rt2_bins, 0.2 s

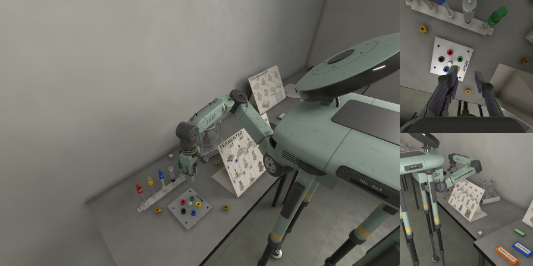R 500 268 180, 0 0 -100, 31 -95 0, 36. Base. Camera 31 601 862, 61 -51 -61, -67 -74 -4

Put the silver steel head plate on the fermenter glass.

0 110 155 117 128 128 128 178 128 128 128
